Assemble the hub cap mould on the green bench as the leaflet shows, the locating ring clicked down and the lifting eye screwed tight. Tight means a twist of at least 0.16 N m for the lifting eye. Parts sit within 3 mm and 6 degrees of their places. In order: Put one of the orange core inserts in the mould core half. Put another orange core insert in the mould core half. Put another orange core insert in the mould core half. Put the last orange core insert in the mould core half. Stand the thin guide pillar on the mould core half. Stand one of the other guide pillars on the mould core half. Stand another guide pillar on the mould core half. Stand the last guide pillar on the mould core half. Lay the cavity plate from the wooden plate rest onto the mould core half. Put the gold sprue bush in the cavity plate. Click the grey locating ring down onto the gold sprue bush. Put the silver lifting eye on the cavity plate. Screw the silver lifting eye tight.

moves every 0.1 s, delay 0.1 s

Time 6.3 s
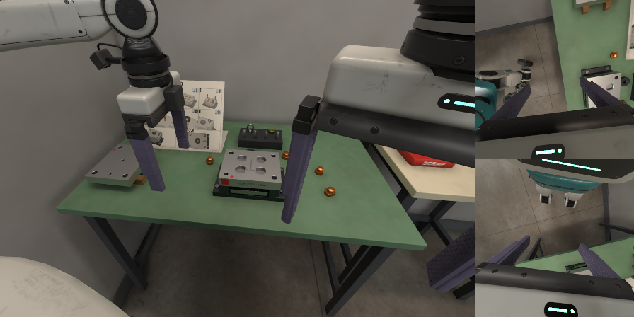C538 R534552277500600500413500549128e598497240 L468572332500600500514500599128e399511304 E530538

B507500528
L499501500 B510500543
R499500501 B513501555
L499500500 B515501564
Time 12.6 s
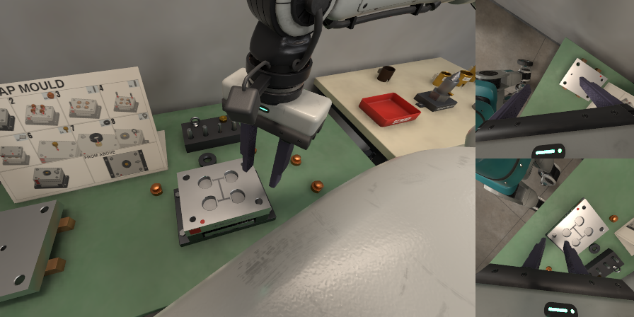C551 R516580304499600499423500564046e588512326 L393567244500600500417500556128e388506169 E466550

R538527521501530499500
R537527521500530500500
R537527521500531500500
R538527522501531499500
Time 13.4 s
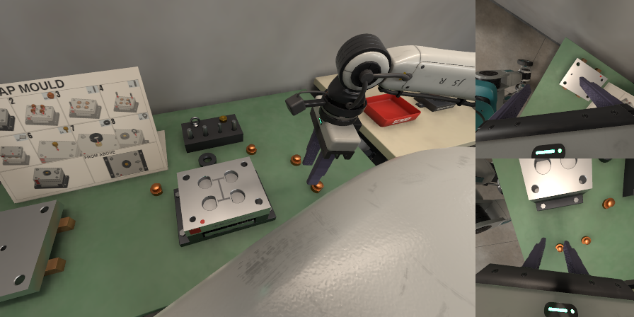C551 R549604323499600500508500600046e621539301 L393567244500600500417500556128e388506169 E466550

R527519516500522499500
R519513511501514499500
R509506506501507500500
hold
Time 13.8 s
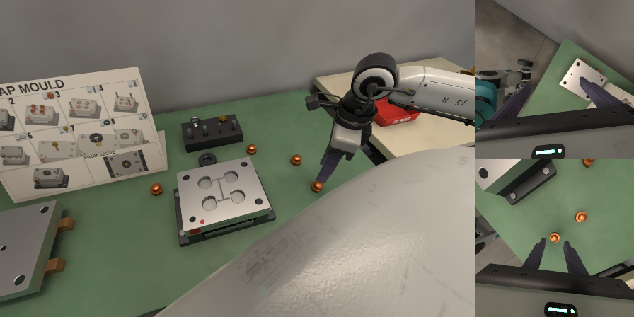C551 R561613330500600499541501591046e626545292 L393567244500600500417500556128e388506169 E466550

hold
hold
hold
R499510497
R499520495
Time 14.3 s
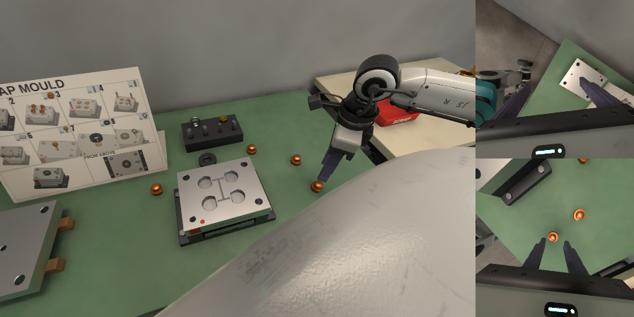C551 R561613330500600500543500590046e626545292 L393567244500600500417500556128e388506169 E466550

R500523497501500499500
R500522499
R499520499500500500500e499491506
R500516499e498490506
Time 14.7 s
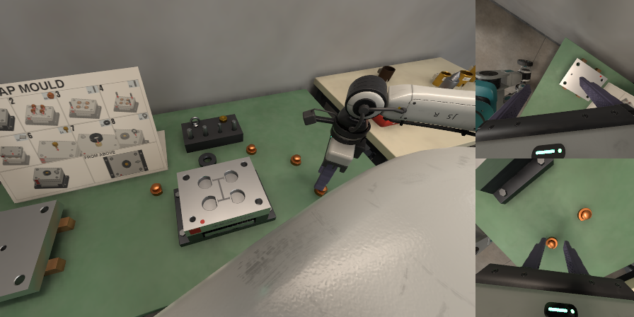C551 R561623329501600501543499590046e626543293 L393567244500600500417500556128e388506169 E466550

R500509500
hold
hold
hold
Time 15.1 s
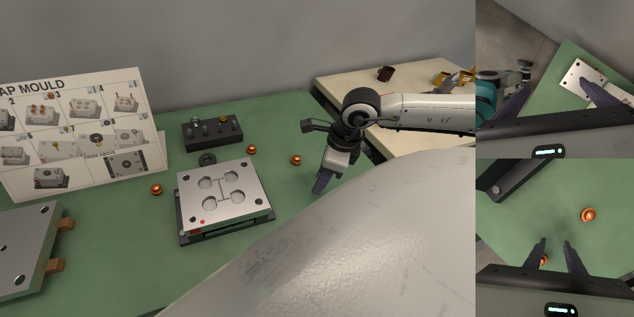C551 R561628329501600500543499590046e625541295 L393567244500600500417500556128e388506169 E466550

R500491500
R500482499500501500500
R502478497500505500500
R506479492500510500500
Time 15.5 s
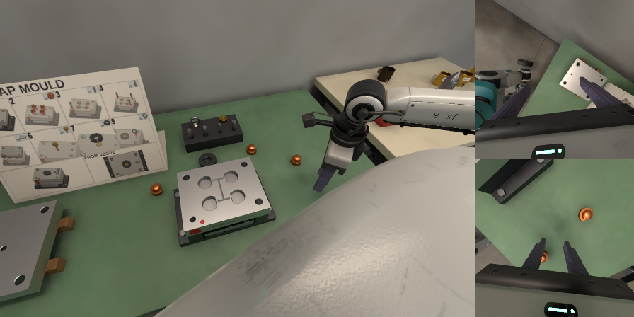C551 R561622328500600500544499590046e626541293 L393567244500600500417500556128e388506169 E466550

R513481482500513501500
R519485474499514501500
R518490475499512500500e510509463
R513495482500508499500e505508474
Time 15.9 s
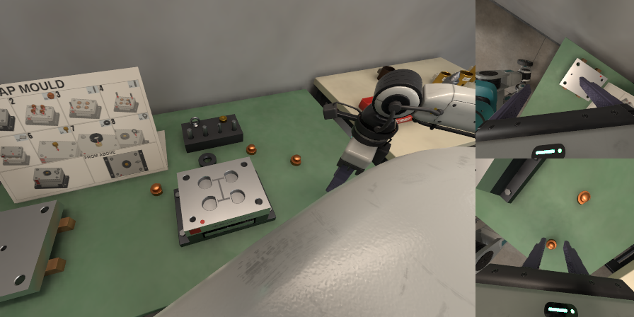C551 R568615320499600500561500579046e630544281 L393567244500600500417500556128e388506169 E466550

R506498491
R502500497499501500500
R500500500
hold
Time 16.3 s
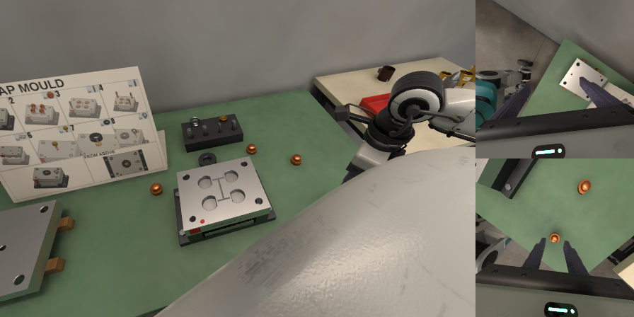C551 R570613316500600500565500576046e632546273 L393567244500600500417500556128e388506169 E466550

hold
R502510499
R503520498
R503523498500500499500
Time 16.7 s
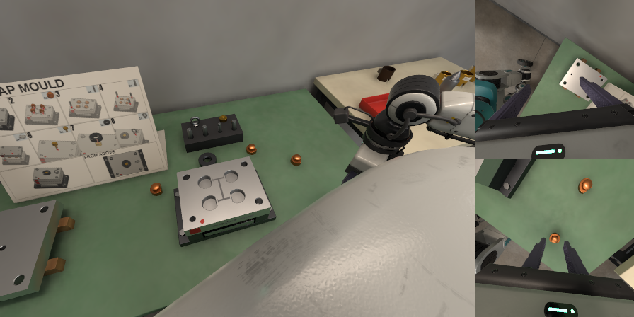C551 R571616316500600500565500576046e632546273 L393567244500600500417500556128e388506169 E466550

R502522499e500500501
R501520499
R500516500
R500509500
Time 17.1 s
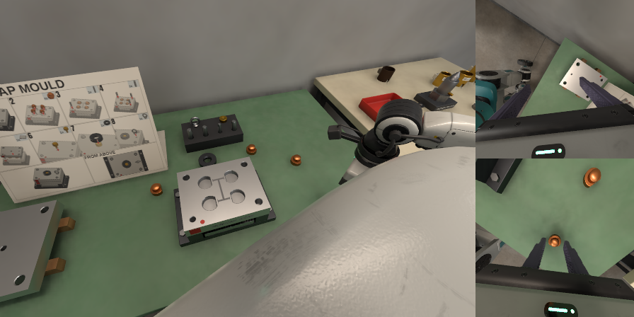C551 R571626316501600500565500576046e632545273 L393567244500600500417500556128e388506169 E466550

R500503500
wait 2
R500500500500500500460
R500500500500500500460
R500500500500500500460
hold
